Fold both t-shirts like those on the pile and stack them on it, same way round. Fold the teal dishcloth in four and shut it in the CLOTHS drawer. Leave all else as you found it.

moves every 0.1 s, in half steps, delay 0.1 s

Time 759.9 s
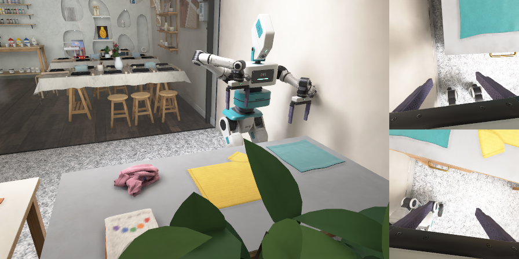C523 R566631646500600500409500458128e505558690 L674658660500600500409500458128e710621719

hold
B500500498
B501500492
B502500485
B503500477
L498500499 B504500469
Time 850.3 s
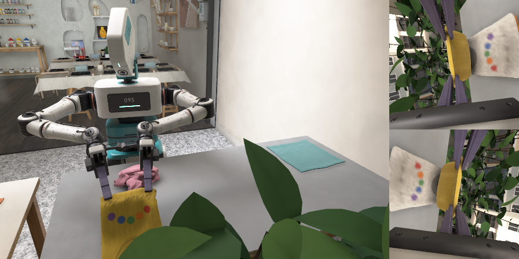C523 R433635415541546421515411457008e332601490 L462635426518546413484589543007e512595526

R487538534505500503500 L489536536506500502500
R489538531507500504500 L489538531506500502500
R489540528508500503500 L489540528508500503500
R490540527508500503500 L490542527509500504500e500506500
R492540523508500503500 L493540522509500504500
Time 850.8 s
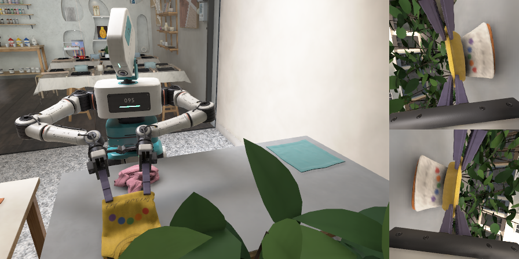C523 R430645424540551424517414452008e329604491 L459645434517551416483586548007e513598527

R495540518509500504500 L492538519508500503500
R496538514508500503500 L495538516508500503500
R495534511506500502500 L497536512506500502500
R496532509506500502500 L499532509506500502500
R497530508508500503500e506504499 L497530508506500502500
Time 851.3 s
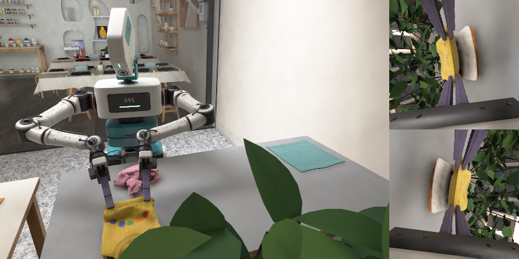C523 R428655429539557428519418446008e328607492 L457655439516557420481582555007e512601527

R498528506e506502499 L498528506505500503500
R498524503503500502500 L498526503505500503500
R499516502 L499514502
R500506500502500501500 L499504502
hold
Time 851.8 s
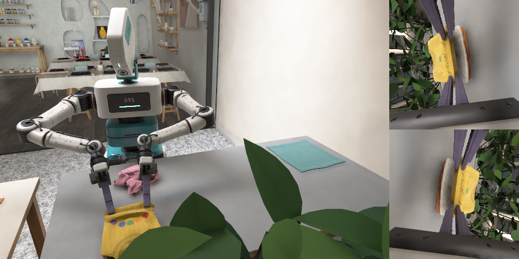C523 R427662430538561430521421442008e329609492 L457662440514561422479579558007e512604527

hold
R501502506 L502502504
R501502510500500500507 L502504508500500500508
R501502510 L501504510
R497502508500500500522 L499502509500500500523
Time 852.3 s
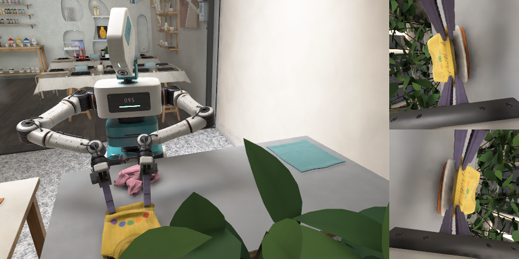C523 R428663431538561430521421442008e329609492 L457663442514561422479579558007e513605527

R498500506 L501498506
R499496504500500500509 L501496503500498500509
R501494503 L498494503
R499492502 L497492505
R498490506 L498490506
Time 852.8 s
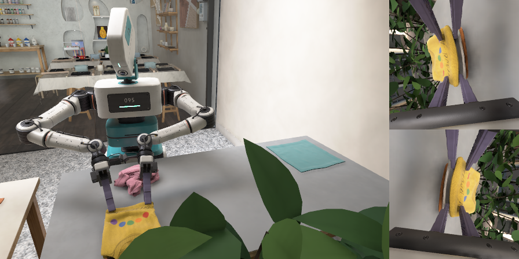C523 R427662433538561430521421442031e329609492 L457662443515561422479579558030e513605527

R498490511 L497490508
R495492516 L496492514
R492494519 L492494519500500500503
R491494521 L490494522
R492496523502500501503 L491496525503500499500
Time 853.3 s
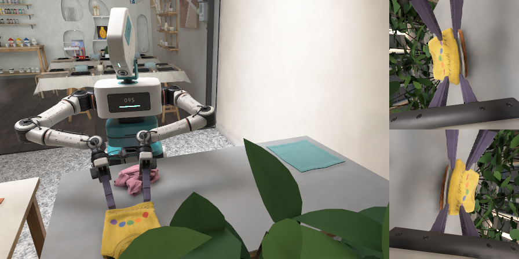C523 R426660437538561430521421442031e326608493 L455660447515561422479579558030e513604528

R491496528 L492496526
R490494527504500501500 L491494528503500502500e500490500
R490488527506500502500 L491488528505500503500
R492482526506500502506 L496482528506500502507
R492474526509500504500 L500474529511500502500
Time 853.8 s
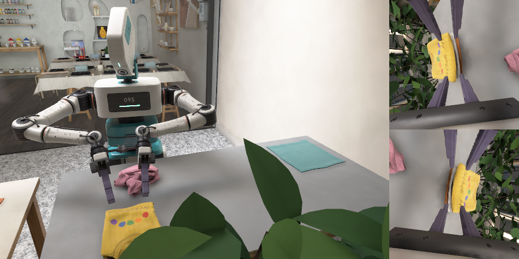C523 R423657444537564433522423440040e323606494 L453657455514564424478577560041e515601528

R492466526513500506506 L505466529514500504506
R491462528516500505500 L507462533516500505500
R491460528517500507506 L509460534516500505506
R490460529517500507500 L509460534517500507500
R494462532517500507506 L507462536517500507506
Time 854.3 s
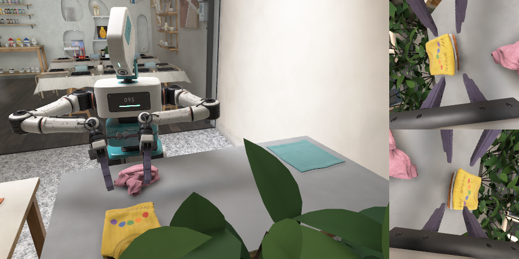C523 R421648451534573440525432431052e323599493 L454648463511573432475568569052e519595531

R494466532517500507500e506462499 L508464539518500505500e506486509
R492466533517500507506 L510468540518500505506e512470515
R491468535517500507500 L511468541517500507500
R493468536520500506506 L510468543517500507506
R494470539520500506500 L514470545520500506500
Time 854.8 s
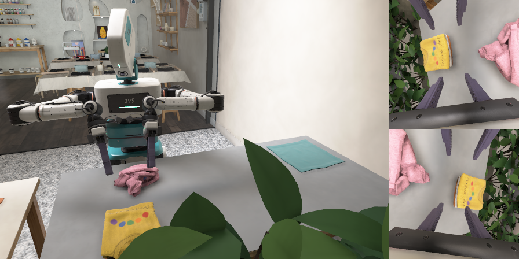C523 R418637461529584455529447420070e324588493 L457637475506584447472553580070e524587537

R492470541519500508500 L515470546520500506500
R494468542519500508500 L514470548522498507500
R494470542521500509500 L516470551522498507500
R493470543523500508500 L516470551522500507500
R494472542522500507500 L518472550522500507500
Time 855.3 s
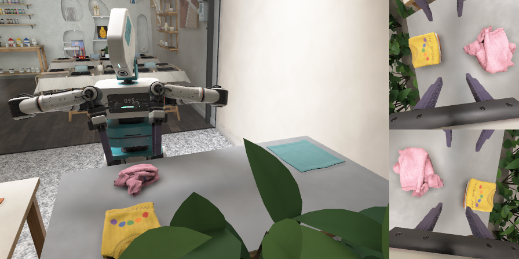C523 R417630472524593470532464412070e327583493 L461630487500593462468536588070e528584541

R498484525511500505500 L511484531
R500496507503500502500 L503496509504500501500
hold
L499500497
hold
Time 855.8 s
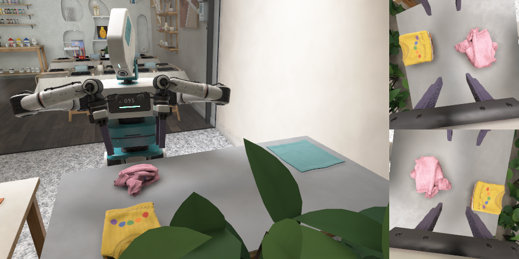C523 R416626478520596480533474409070e330581492 L463626494497596472468526591070e530583544

hold
R495508504503500499500
R490518512507500497500
R483532522510500492500
R475544531514498490500
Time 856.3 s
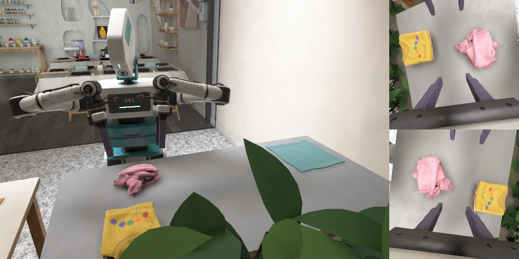C523 R414630480523596484532477408070e326584493 L463626494497596472468526591070e530583544

R468554538519498489500e441542521
R464560544522498488500e435540529
R463564545523496487500
R465562546523496487500
R468556541519498489500
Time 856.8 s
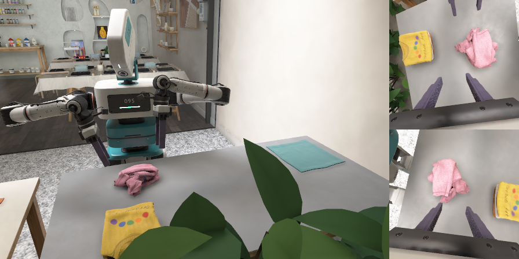C523 R404646492535594504533492406070e308596502 L463626494497596472468526591070e530583544

R472548535518498490500
R479532525513498494500
R486520515508500496500
hold
R499502502
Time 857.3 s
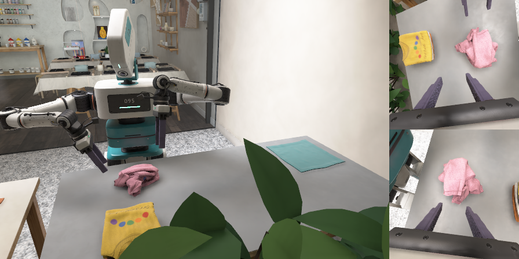C523 R399655498540590514533500406070e300601509 L463626494497596472468526591070e530583544

hold
hold
R499500504507506500497
R496500509513514499495
R495502511514520500500
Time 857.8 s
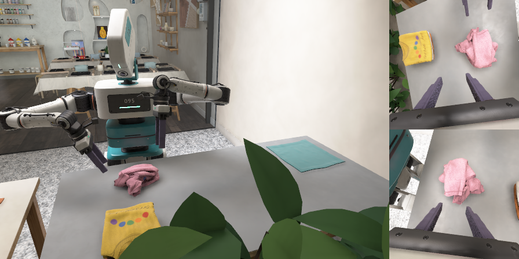C523 R399655499541590516530503405070e300602509 L463626494497596472468526591070e530583544

R497502512516520498495
R498502511516520498500
R498502513517522499497
R498504513518524498500
R500506512518524498496
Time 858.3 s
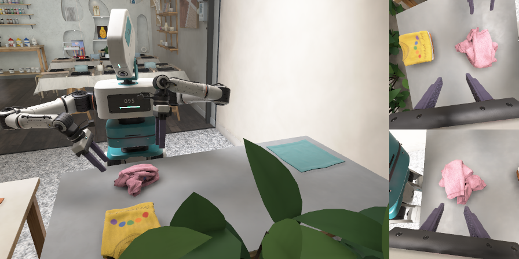C523 R399655502546587521510518402059e297602512 L463626494497596472468526591070e530583544

R500506512520524499500
R500508512520524499497
R501508510520526499500e487498516
R501510510520528499496e486496517
R502512508521526497500
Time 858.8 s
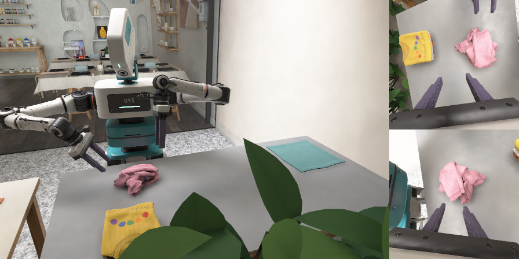C523 R398658506553581524484538409048e293603517 L463626494497596472468526591070e530582544

R503512509523526498496
R504512508523528498500
R504512508520528499497
R506512506520526499500
R507514504521526497497
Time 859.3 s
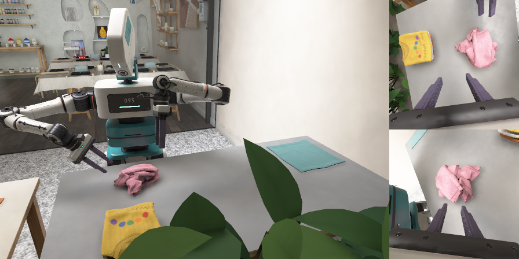C523 R400661508561575526463556426041e290604521 L463626494497596472468526591070e530582544

R505514503521526497500
R505514503520526499497
R508514503520524499500
R509516504520522499500
R513518506522520500500
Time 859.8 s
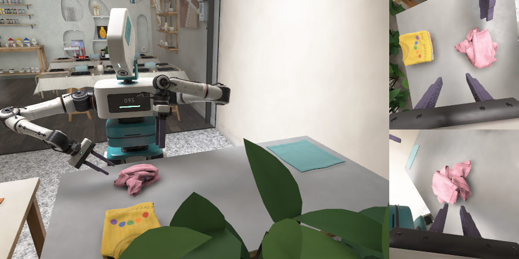C523 R402665509569569525449569450035e288606524 L463626494497596472468526591070e530582544

R514520507522518500500
R517520507522518500500
R518522505520516499497
R518522505518516498500
R516518505517514499500
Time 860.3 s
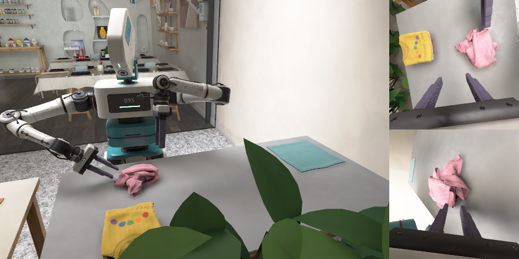C523 R407671511573563526443578474034e290610522 L463626494497596472468526591070e530582544

R508510503510508499500
R503504499
hold
hold
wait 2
R508498503
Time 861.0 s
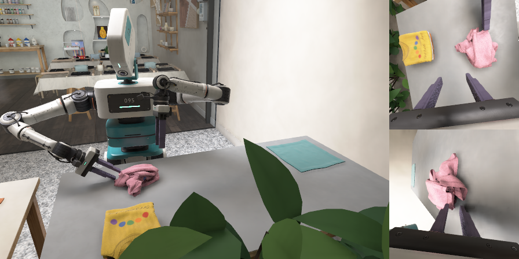C523 R408673511574561526442579479032e291611521 L463626494497596472468526591070e530582544

R517498507
R523498508
R523498508e515500481
R521498509
R519498508
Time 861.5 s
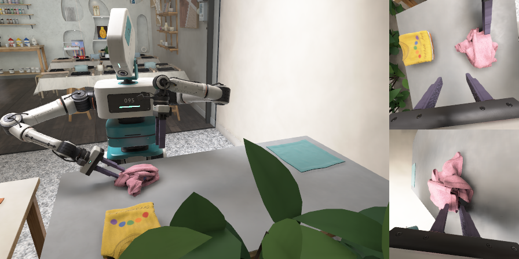C523 R413672513574561526442579479032e293611518 L463626494497596472468526591070e530582544

R511498505
hold
hold
R500500500500500500490
R500500500500500500490
R500500500500500500490
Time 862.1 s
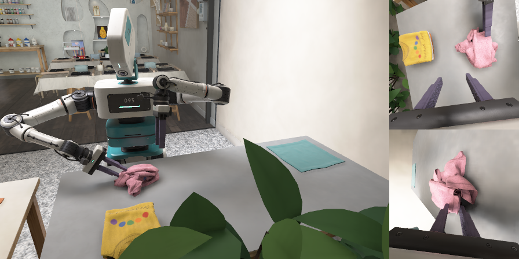C523 R415672514574561526442579479022e295612516 L463626494497596472468526591070e530582544

hold
R500500500500500500493
hold
hold
hold
R500500500500500500494
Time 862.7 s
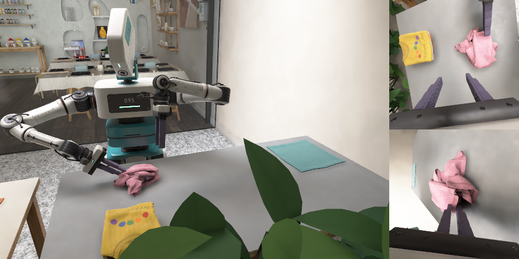C523 R415672514574561526442579479015e295612516 L463626494497596472468526591070e530582544

hold
R500500500500500500495
R500500500500500500495
hold
hold
hold
R500500500500500500490
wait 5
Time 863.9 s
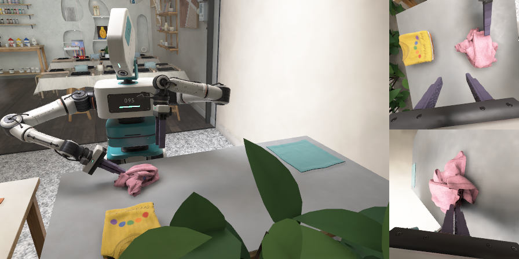C523 R415672514574561526442579479004e295612516 L463626494497596472468526591070e530582544

R501494498497500501500 L510496499498500503500
R501486496494500501500 L523492498497500508496
R503480495492498502500 L531490496496502509500
R504478493492498502500 L537488495495502511493
R503474495492498502500 L541486496496502514500
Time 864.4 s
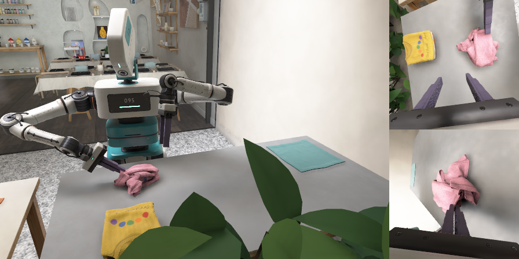C523 R415668512573564524441577475004e295610516 L469623493490595469467526591070e536585552

R503472492490496501500 L545484496496502514500
R503468492490496501500 L549482494493502517497
R504466491490498501500 L551480495492502519493
R505462489490498501500 L548480496492502519500
R505458489487496501500 L545478494491502521496
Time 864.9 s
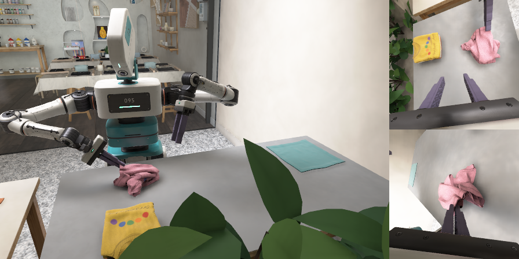C523 R416660510572566519441574467004e295607515 L482619492476590464465526590056e543590565

R505454489487496501500 L538478494491504521500
R506452487487498501500 L529478495491504521500
R505446484483498501500 L518478495490500522500
R505442482480498501500e505472492 L509480494490498522500
R504436479477498502500e503466492 L504480493490496522500
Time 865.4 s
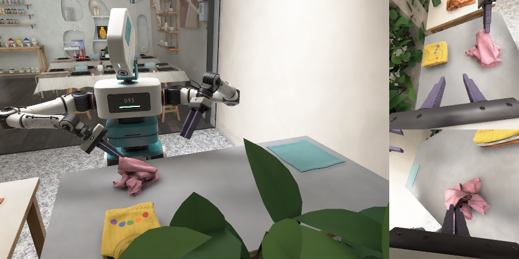C523 R417646506571570511441567455004e296602513 L490613491457580457461526588052e548594578

R502430475476498501500 L504480493490496522497
R501424472476498501500 L503482495490496522500
R501420469476498501500 L501482496490496522500
R499416468474498502500 L501484496490496519500
R499412468473498501500 L499486497491496518500
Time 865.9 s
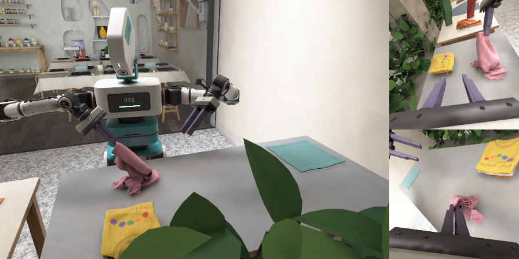C523 R418622498569572494441552438004e298592510 L490607489443563448451525584049e549596590

R500408467474498500500e511460495 L499486497493496517500
R500408467474498500500 L499488497495496516500
R502410468473500501500 L499490497494498513500
R505410470473500501500 L498492499495498511500
R506412473474498502500 L500494500496498509500
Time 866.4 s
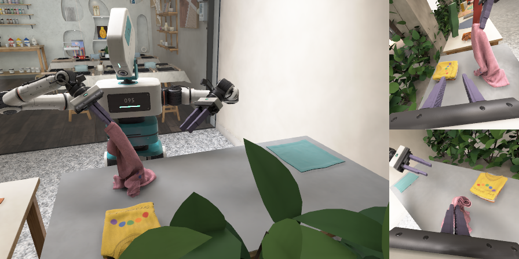C523 R418597489569569477442534426004e303581508 L490604489436551443446523581049e549596596

R506416476476498501500 L500496500496498507500
R510418478476498501500e522460495
R510420478477498502500e526456498 L500498500499500502500
R509422479477498502500
R509424479477498502500
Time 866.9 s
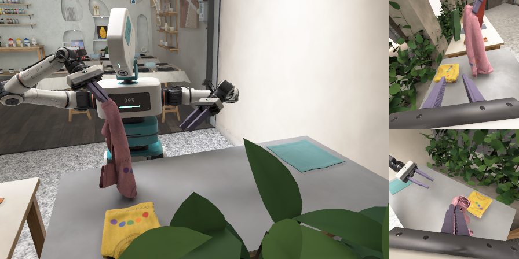C523 R420576483568564465443517420004e309572506 L490603488435548441444523580049e549597597

R509424482477498502500
R510426485480498501500
R508430484480498501500
R508434484480498501500
R510436485482500502500
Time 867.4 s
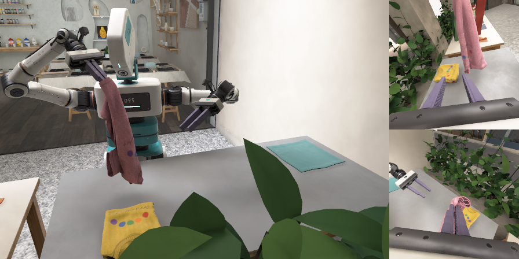C523 R423554478568557454445498417004e318561506 L490603488435548441444523580049e549597597

R510438488483500501500e521466509
R509444489483498501500
R508446488483498501500
R509450489484498502500
R510454492487498501500
